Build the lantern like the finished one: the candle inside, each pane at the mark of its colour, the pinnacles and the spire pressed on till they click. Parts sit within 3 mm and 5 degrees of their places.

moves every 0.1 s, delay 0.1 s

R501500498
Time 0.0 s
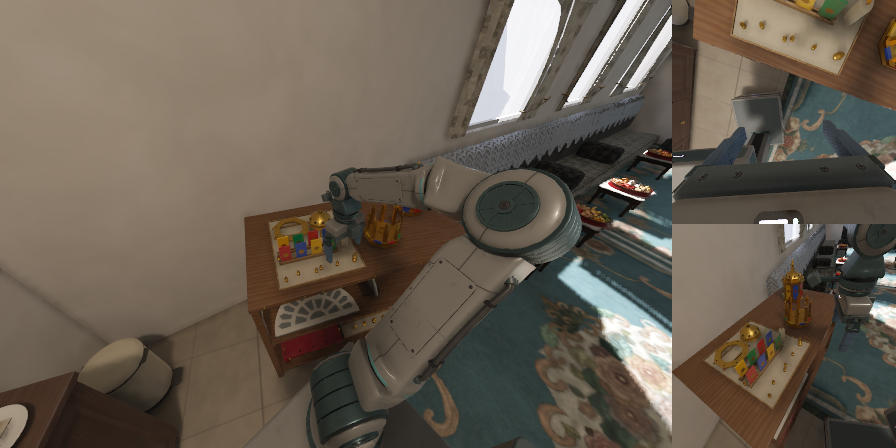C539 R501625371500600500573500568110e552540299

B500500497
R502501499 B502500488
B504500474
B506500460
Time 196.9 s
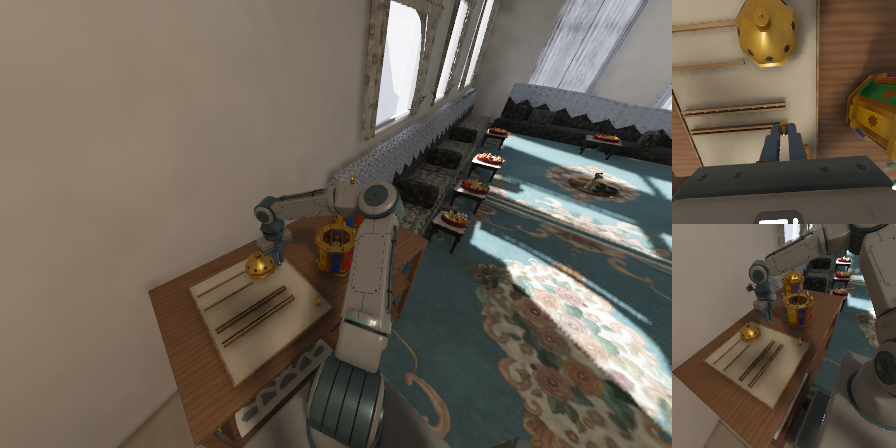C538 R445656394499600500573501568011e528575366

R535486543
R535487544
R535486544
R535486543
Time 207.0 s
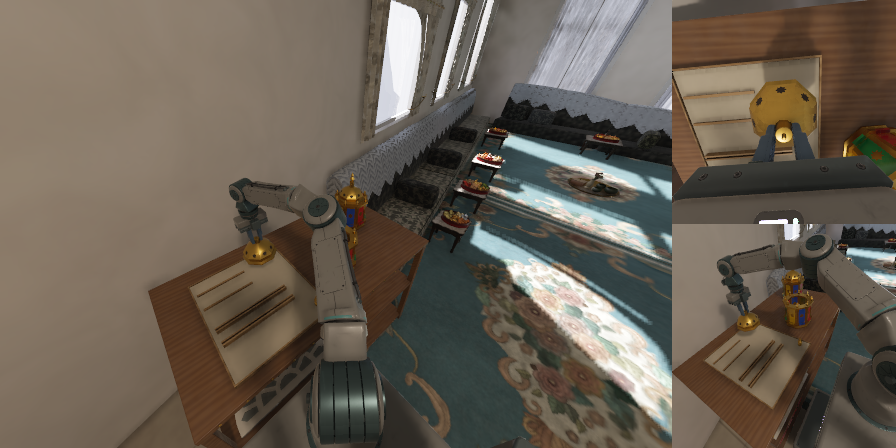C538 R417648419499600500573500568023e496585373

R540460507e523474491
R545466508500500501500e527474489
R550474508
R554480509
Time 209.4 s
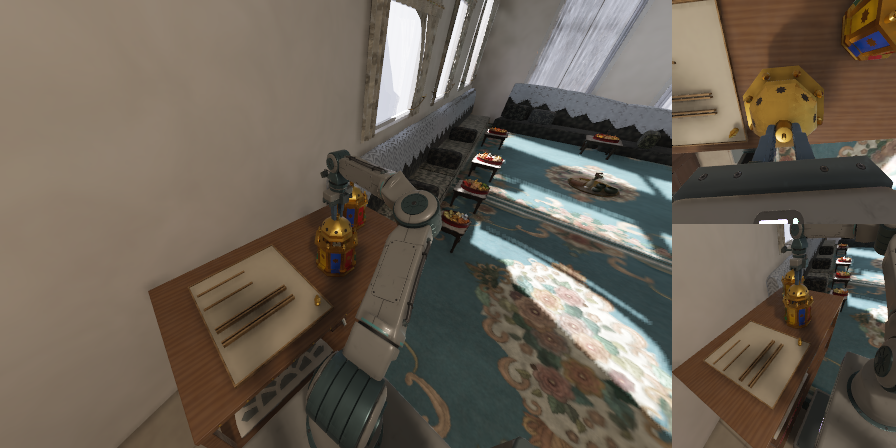C538 R496634430498600500573502568023e548578359

R501513502
R500508502
R501504501
hold
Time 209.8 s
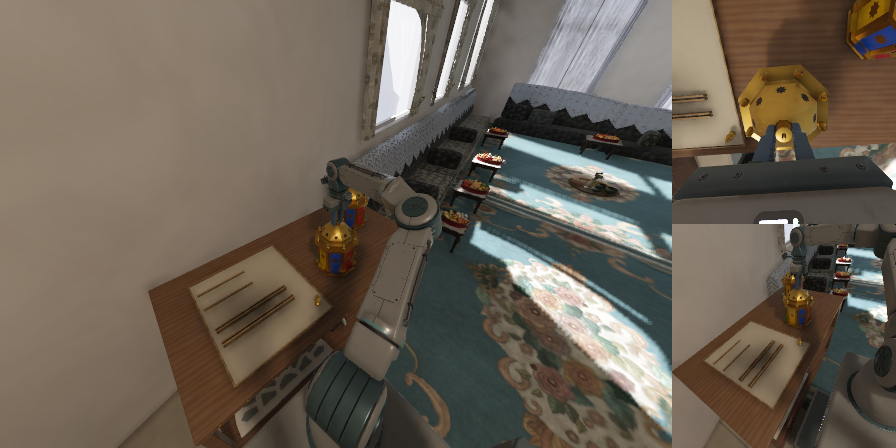C538 R496639430498600500573502568023e548579359

hold
hold
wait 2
R501500503
hold
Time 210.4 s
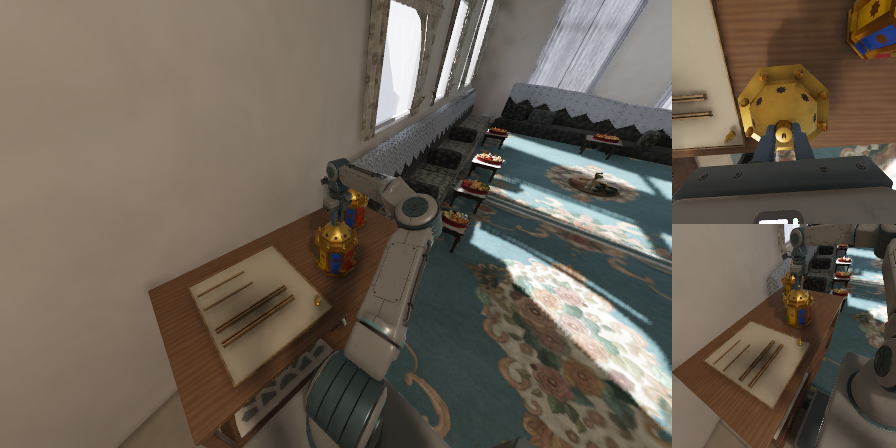C538 R496639430498600500573501568023e548579359

hold
hold
R500501502500500500517
hold
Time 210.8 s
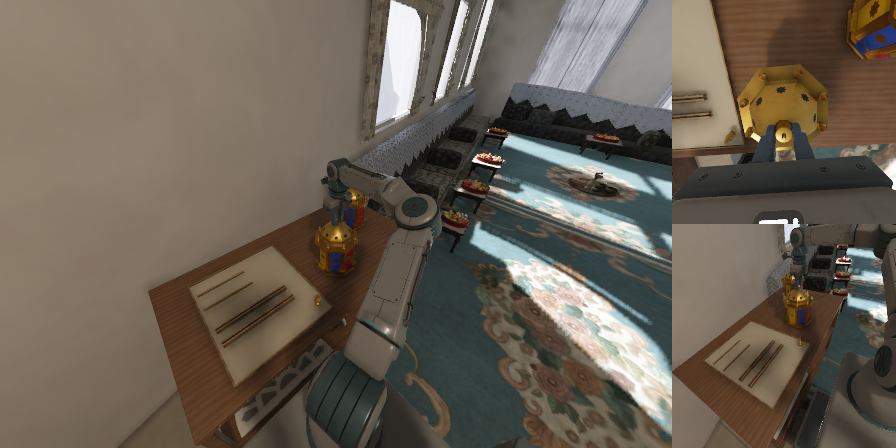C538 R496639431498600500573502568026e548580359

hold
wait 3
R501498501
R501488501e498487495
R500476499
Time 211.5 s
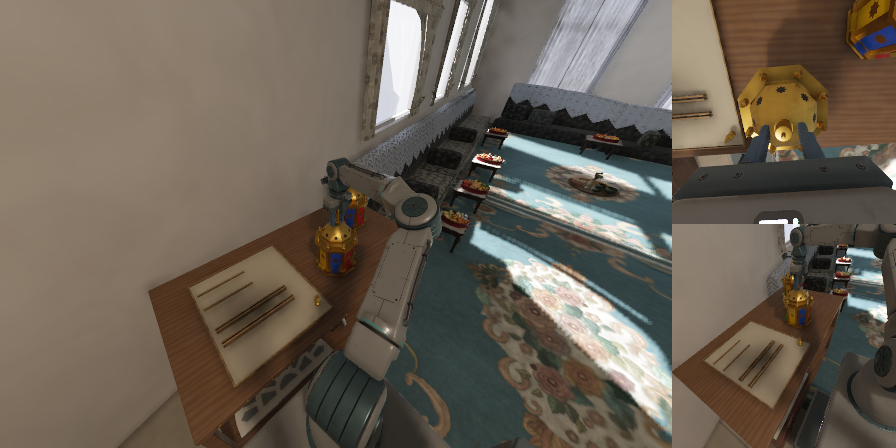C538 R496637430498600500573501568040e548579359

R495472487
R490475471
R486490457
R485507451
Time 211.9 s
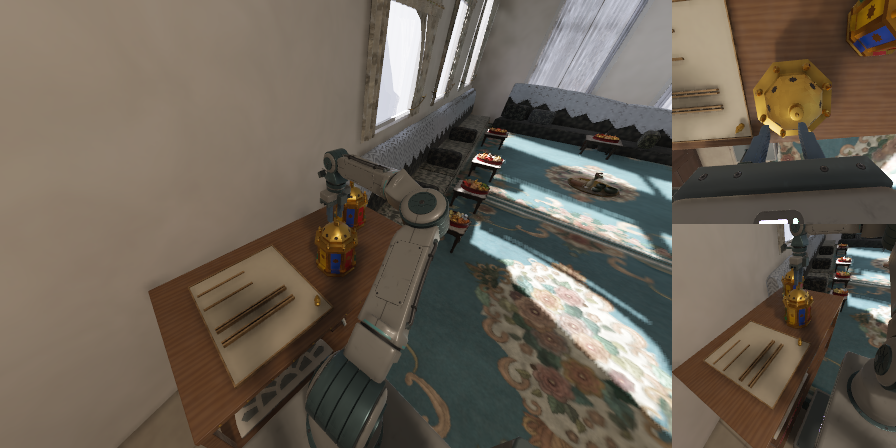C538 R493628420498600501573501568040e551571353

R484519449
R484522449499500500500e508482479
R484525450e505484483
R485529452e501486487
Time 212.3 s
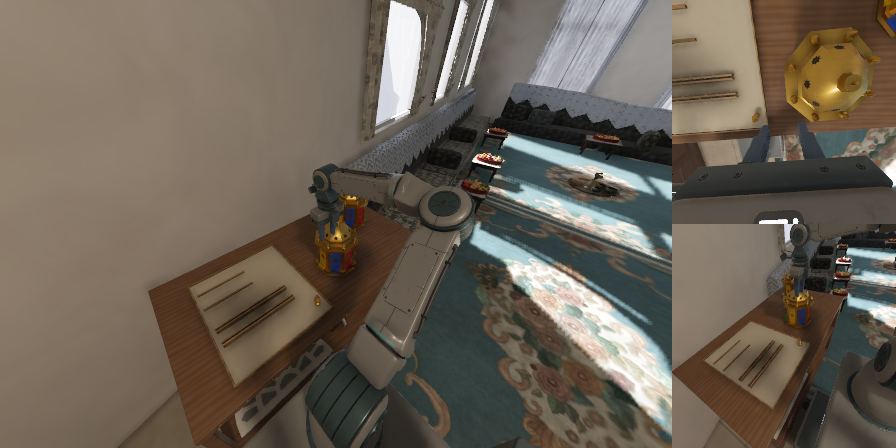C538 R486636399499600500573500568040e557567345

R486534455e497488492
R487538459e494492498
R490544465e490496505
R491548472500499500500e487501512
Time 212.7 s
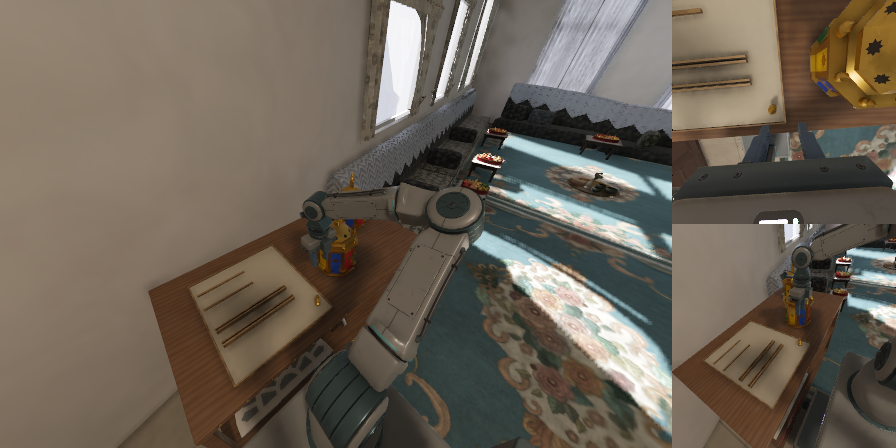C538 R481651381499600500573501568040e559566344

R494552480e484506518
R495551487e483510521
R498542493499500500500e484510519
R499529497
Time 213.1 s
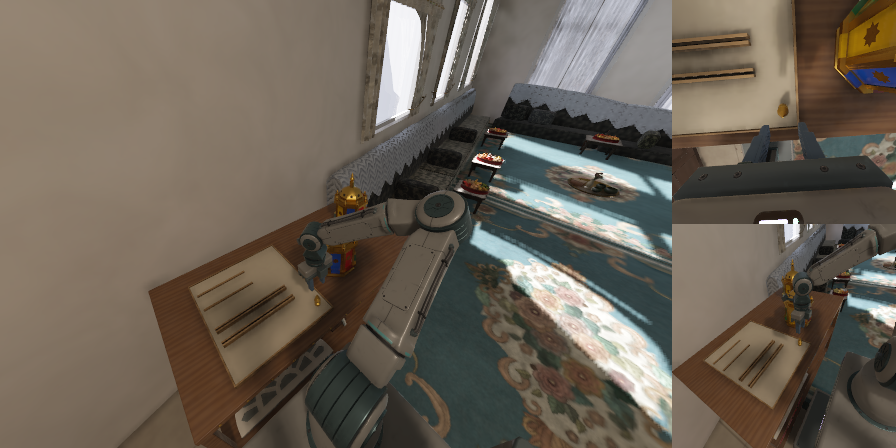C538 R479671374499600500573500569040e556573350

R500515500
hold
hold
hold
R501508503500500500496
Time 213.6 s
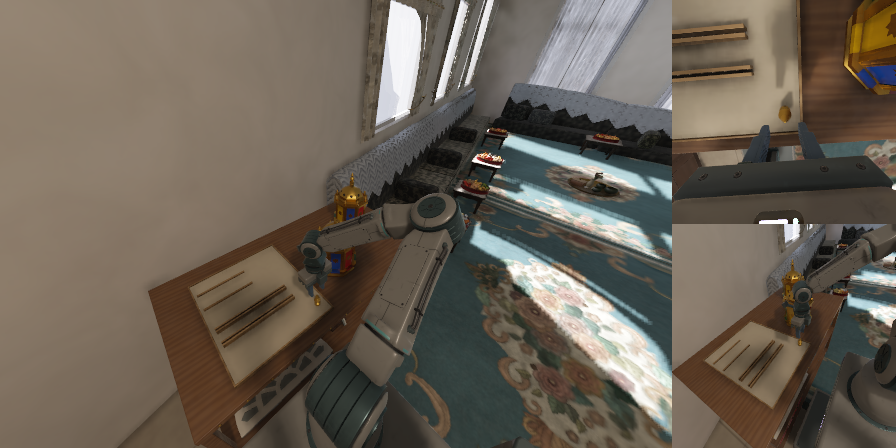C538 R479674374500600500573500569040e556575352

R501517503
R501524503
R501525502
R501520502
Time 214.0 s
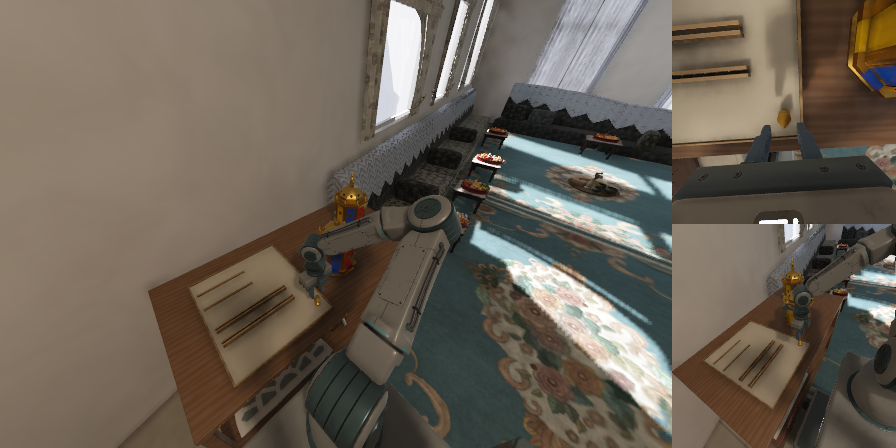C538 R479681375500600500573500569036e555579355

R500514501
R500508501
hold
hold
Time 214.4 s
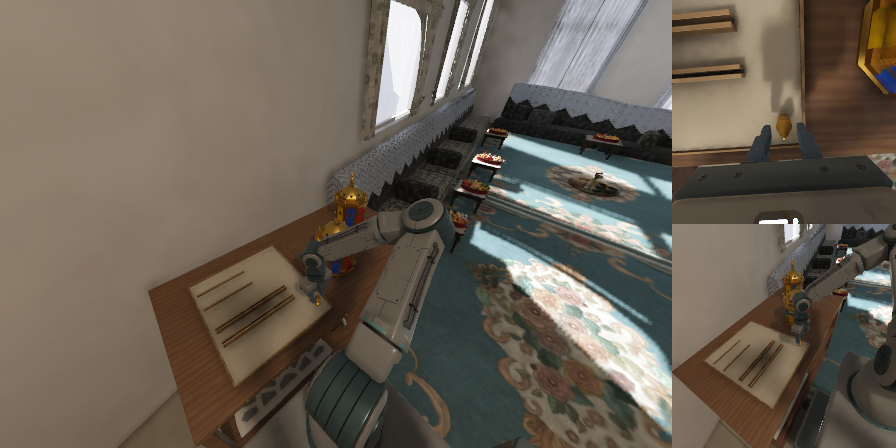C538 R479686375500600500573500569036e554581357

hold
R501501502500500500464
hold
R501501501
hold
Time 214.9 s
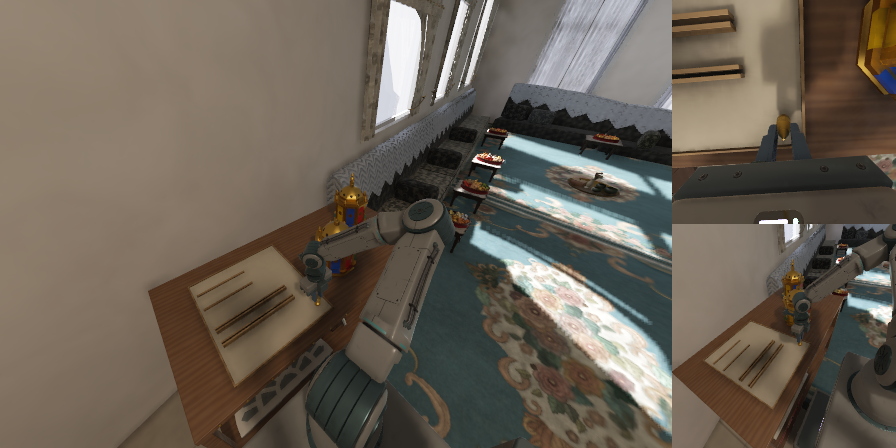C538 R479686375500600500573500569014e554581357

R501494501
R501483502
R501469504
R502457507
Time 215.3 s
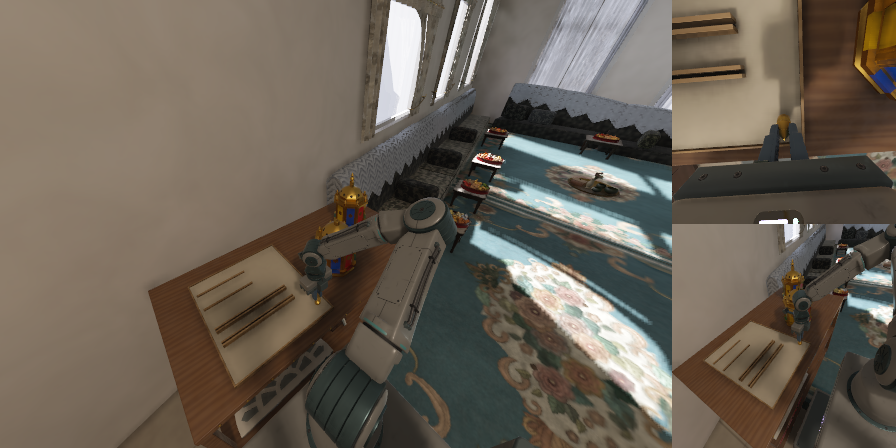C538 R479683375500600500573500569013e555579355

R504450511e498470482
R506449516500500501500e499473482
R508452523e498477485
R509455528e495480489
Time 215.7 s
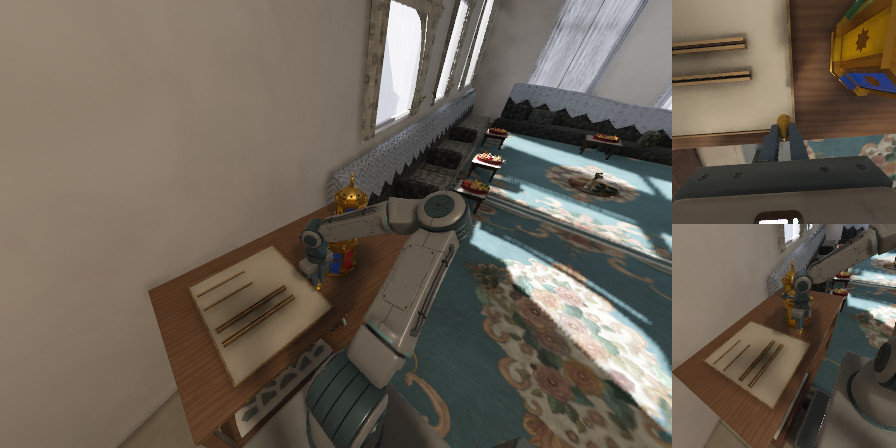C538 R481661380499600500573501569013e558569346

R510458533e493484493
R512461537
R514465540
R514468542
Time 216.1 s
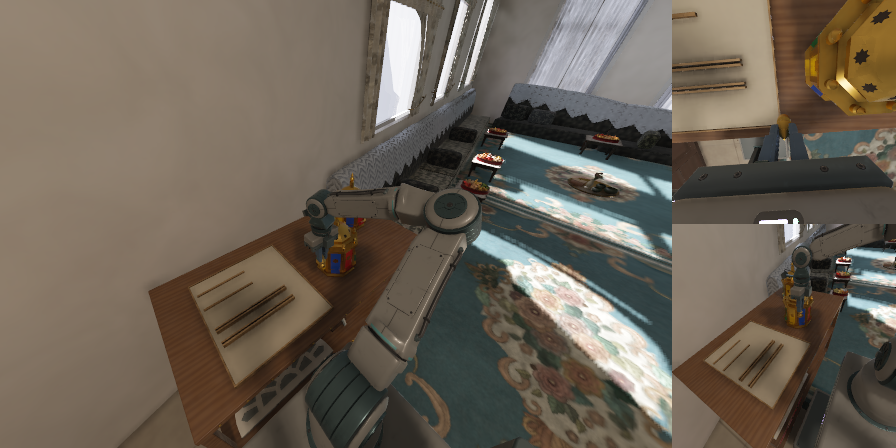C538 R485644393499600500573501569013e558567345

R514469543501500501500
R515470544
R515470544
R515470544
